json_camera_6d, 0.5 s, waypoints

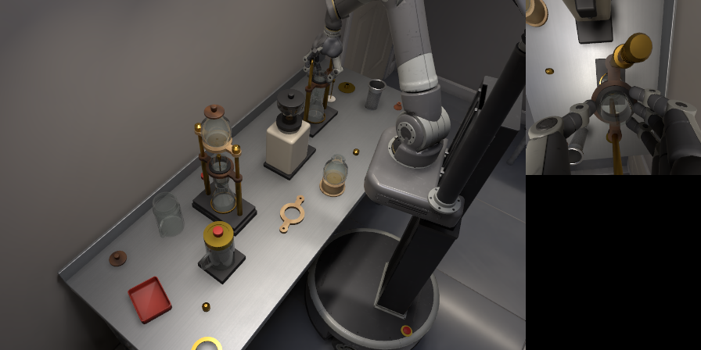R 234 -405 1685, -10 66 75, -73 -56 40, 61, tips 0 -41 175, 30 34 177, 0 44 179, -30 35 177. Base. Camera 2064, 1 -64 -77
{"arm": {"position": [0.234, -0.405, 1.685], "rotation": [-0.680, 0.505, -0.532, -0.727, -0.561, 0.396], "gripper": 0.061, "thumb": [0.000, -0.041, 0.175], "index": [0.030, 0.034, 0.177], "middle": [0.000, 0.044, 0.179], "ring": [-0.030, 0.035, 0.177]}, "base": [0.000, 0.000, 0.000]}

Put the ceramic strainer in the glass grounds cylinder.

{"arm": {"position": [0.234, -0.421, 1.666], "rotation": [-0.686, 0.500, -0.529, -0.721, -0.565, 0.401], "gripper": 0.043, "thumb": [0.000, -0.032, 0.176], "index": [0.030, 0.029, 0.178], "middle": [0.000, 0.033, 0.178], "ring": [-0.030, 0.032, 0.178]}, "base": [0.000, 0.000, 0.000]}
